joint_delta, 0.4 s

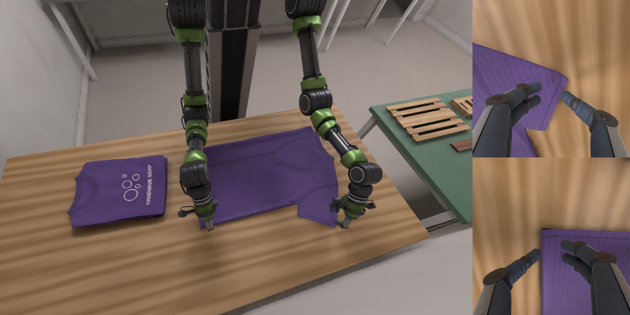R joints 11 22 91 11 -74 164, 652 -306 857, 0 0 -100, -99 -11 -1, 30, tips 0 -24 145, 12 23 146, -12 23 146. L joints -1 44 54 14 -61 159, 781 187 857, -1 0 -100, 94 -34 -1, 30, tips 0 24 146, 12 -23 147, -12 -23 147. Torso joints 571. Base. Camera 892 -325 1663, -49 22 -84, 29 95 8

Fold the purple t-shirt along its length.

R502494496502509497501t500500500i500500500m500500500 L502502482504515493501t500500500i500500500m500500500 B500500500
